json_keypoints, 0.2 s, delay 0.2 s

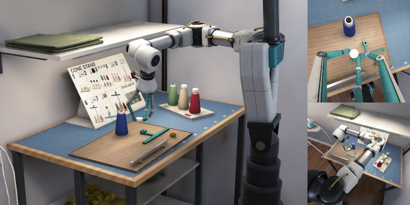R 528 -95 107, 20 -24 -95, -78 -62 -1, 16, tips 0 -37 199, 2 1 200, -3 1 199. Camera -316 1637 772, 40 -87 -30, -91 -42 0
{"arm": {"points": [504.0, -66.9, 221.3, 542.0, -84.2, 107.3, 513.7, -106.7, 107.0], "thumb": [0.0, -37.2, 198.9], "index": [2.4, 1.3, 199.6], "middle": [-3.4, 0.8, 199.2]}}

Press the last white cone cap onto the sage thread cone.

{"arm": {"points": [492.8, -192.1, 248.4, 532.2, -207.7, 134.4, 501.2, -232.8, 134.1], "thumb": [0.0, -29.8, 198.0], "index": [-8.9, -5.6, 194.5], "middle": [7.5, -4.2, 194.1]}}
